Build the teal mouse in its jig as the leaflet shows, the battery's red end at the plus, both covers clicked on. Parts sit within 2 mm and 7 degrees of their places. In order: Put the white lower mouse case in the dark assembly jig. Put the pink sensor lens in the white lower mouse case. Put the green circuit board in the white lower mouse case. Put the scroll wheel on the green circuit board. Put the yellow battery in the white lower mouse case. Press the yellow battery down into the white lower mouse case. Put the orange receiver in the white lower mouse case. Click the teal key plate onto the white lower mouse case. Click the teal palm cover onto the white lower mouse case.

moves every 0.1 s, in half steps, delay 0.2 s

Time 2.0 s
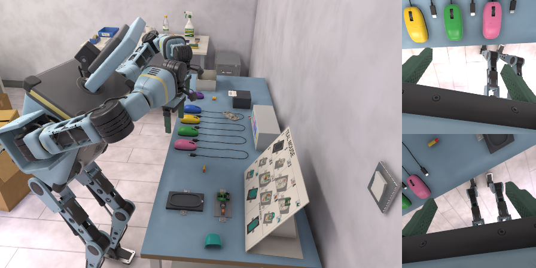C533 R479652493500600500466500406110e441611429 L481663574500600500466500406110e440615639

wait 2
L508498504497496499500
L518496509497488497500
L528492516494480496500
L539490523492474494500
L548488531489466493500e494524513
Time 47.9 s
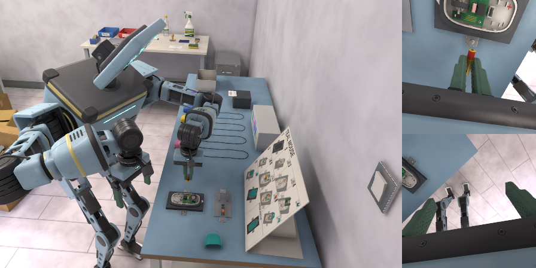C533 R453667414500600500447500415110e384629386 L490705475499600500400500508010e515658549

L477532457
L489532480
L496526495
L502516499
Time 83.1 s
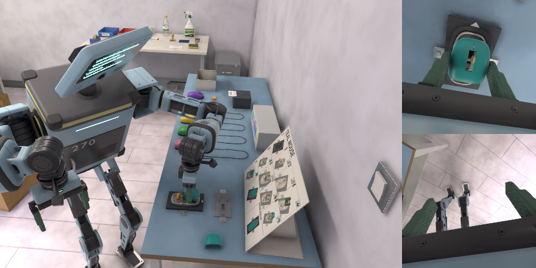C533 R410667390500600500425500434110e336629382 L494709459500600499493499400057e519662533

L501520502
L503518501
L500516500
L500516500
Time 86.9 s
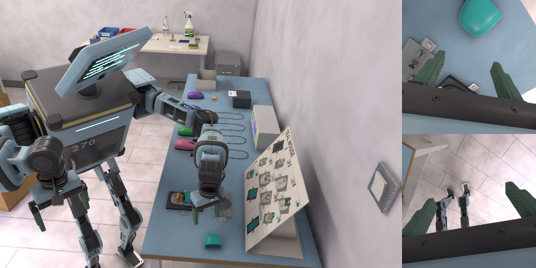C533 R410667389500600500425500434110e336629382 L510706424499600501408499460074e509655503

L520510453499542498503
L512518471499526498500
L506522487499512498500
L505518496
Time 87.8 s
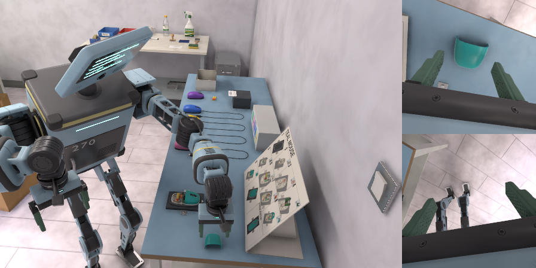C533 R410667390500600500425500434110e336629382 L516710411500600501400500498077e494654485

L498538494
L499542496500502500500
L500538500
L500526500500502500476
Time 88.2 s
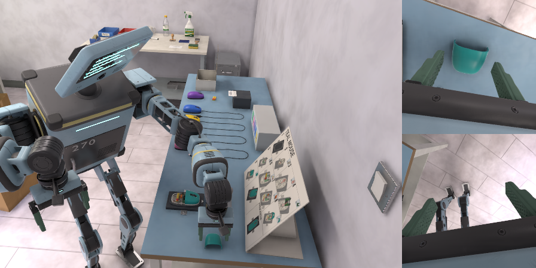C533 R410667390500600500425500434110e336629382 L516715411500600500400500500077e492656484

L500512500500500500500
hold
L500500500
L500498500
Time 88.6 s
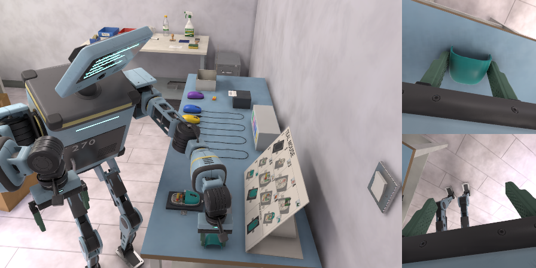C533 R410667390500600500425500434110e336629382 L516721410500600500400500501058e490659483

L500488500
L500474500
L501452502500498500500
L497436505500494500500
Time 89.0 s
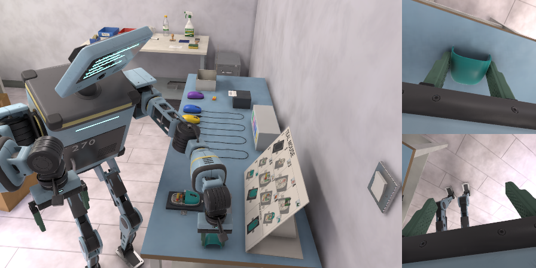C533 R410667389500600500425500434110e336629382 L516720410500600500400500501056e491659483

L485442520500482500500e544476538
L475460538500468500500e560486554
L467480555501456502500
L461492561501446502500
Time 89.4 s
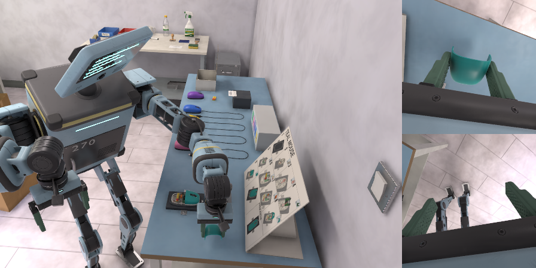C533 R410667389500600500425500434110e336629382 L514709412500600500400500494056e496654488

L455500569501438502500
L452502572501436502500
L452500572501436502500
L450502573501436502500e528510560
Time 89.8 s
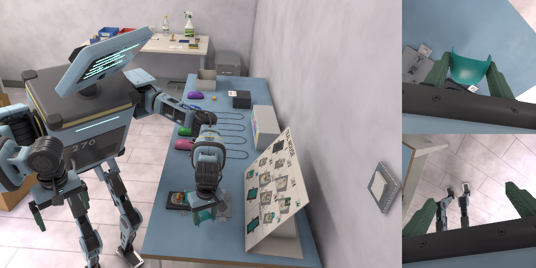C533 R410667389500600500425500434110e336629382 L506706425500600499409500458056e508656503

L452502572501436502500
L452502572501436502500
L452502571503436501500
L453502570502438499500
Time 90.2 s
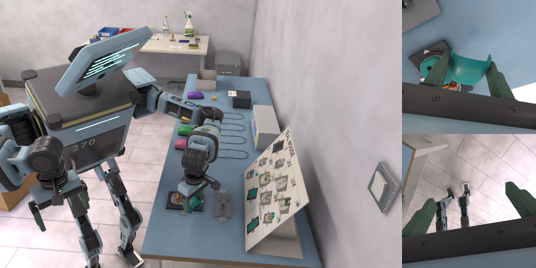C533 R410667390500600500425500434110e336629382 L496705441500600499439499421056e515658516

L459508562500446500500
L466516551500456500500e507512534
L477524533501468502500e503512522
L489528516501484502500e500514513
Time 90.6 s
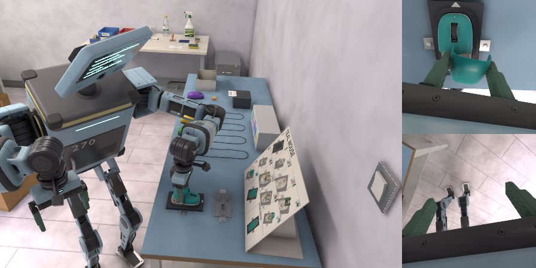C533 R410667390500600500425500434110e336629382 L487706456500600499479499402056e518661527

L497522505e499508504
L500510500
hold
hold
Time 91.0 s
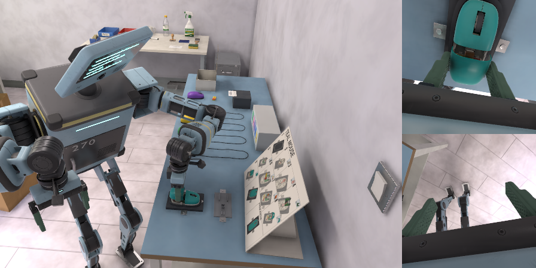C533 R410667389500600500425500434110e336629382 L484711460499600499493499400056e518664530

L504508501
L508514499
L508518499
L506516500498500501500
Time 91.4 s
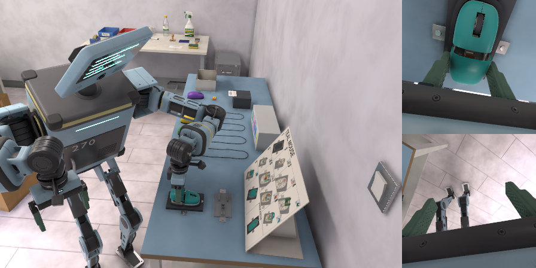C533 R410667389500600500425500434110e336629382 L484713460499600499493499400057e518664530

L503518501
L500518500
L500520500
L500526500
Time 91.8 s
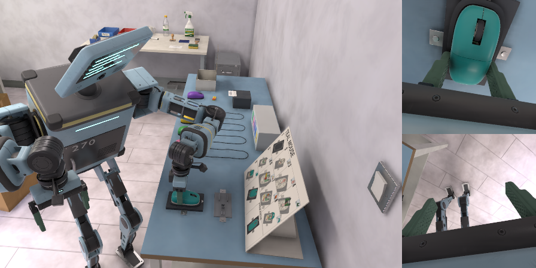C533 R410667390500600500425500434110e336629382 L485715460499600498493498400057e518666532

L500526500
hold
L500516500
L500508500
L500500500501500502500
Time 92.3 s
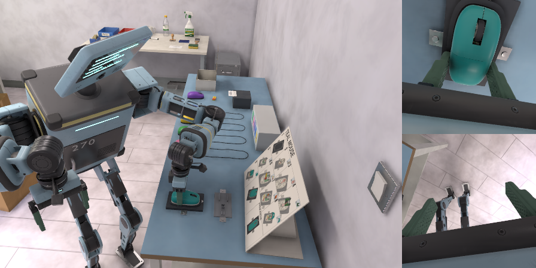C533 R410667390500600500425500434110e336629382 L485716460500600498493498400057e518666531

L500492500
hold
L499494498
hold
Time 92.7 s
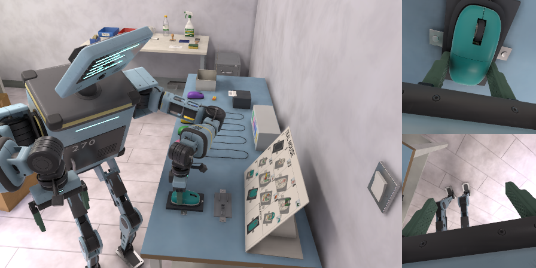C533 R410667389500600500425500434110e336629382 L485715460499600498493498400057e518666532

hold
L500504500
L500508500500500500511
L500508500
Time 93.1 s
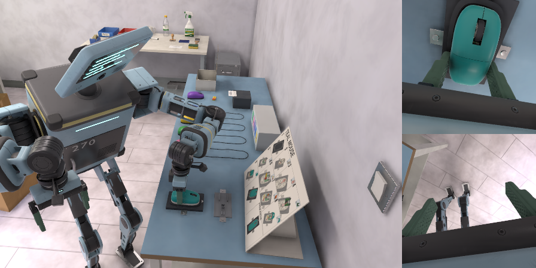C533 R410667389500600500425500434110e336629382 L485715460499600498493498400057e518666531

hold
hold
L500498500
L500488500
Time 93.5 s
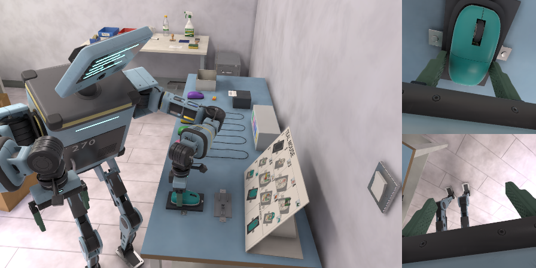C533 R410667389500600500425500434110e336629382 L485716460499600498493498400068e518666531

L500472500
L498446501
L494424500500500500509e504462488
L487414500e506452485
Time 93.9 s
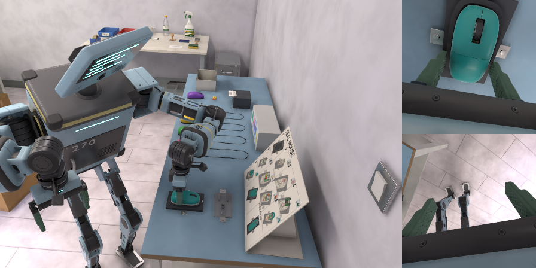C533 R410667390500600500425500434110e336629382 L485713460499600498493498400068e518665531

L484416501501500497511
L484436501e501458483
L487458500e501460491
L496482499e501474497
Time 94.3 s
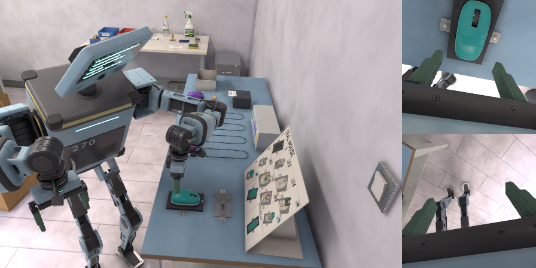C533 R410667390500600500425500434110e336629382 L483696461500600499493499400080e519656528

hold
L500500500
hold
hold
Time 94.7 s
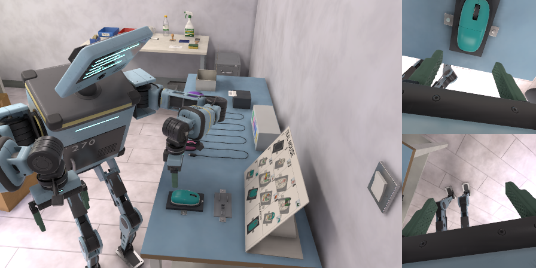C533 R410667390500600500425500434110e336629382 L481691461500600499493499400080e519651527

hold
hold
hold
hold
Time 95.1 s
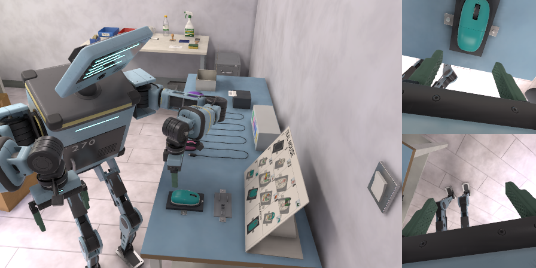C533 R410667390500600500425500434110e336629382 L481691461500600499493499400080e519651527

hold
hold
hold
hold
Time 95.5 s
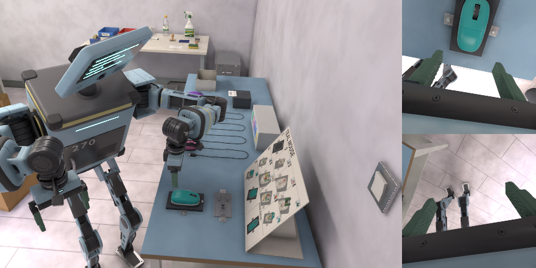C533 R410667390500600500425500434110e336629382 L481691461500600499493499400080e519651527

done
